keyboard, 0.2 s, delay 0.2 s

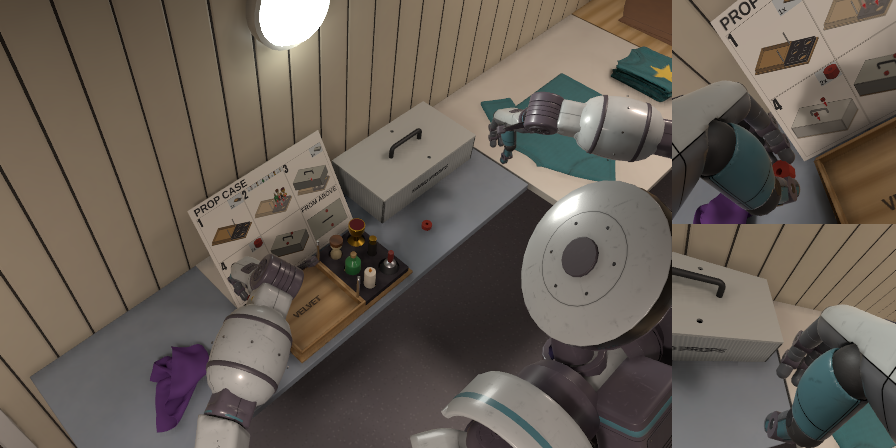R 452 1223 1276, 0 100 0, -17 0 99, 44, tips 21 26 154, 30 90 155, 6 90 154. L -189 1289 841, -2 100 2, 71 3 -70, 19, tips 21 -38 153, 30 -75 154, 5 -79 154. Base. Camera 2230, 0 77 64, 100 0 0

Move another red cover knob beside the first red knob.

L> d45 w33 e3 x15
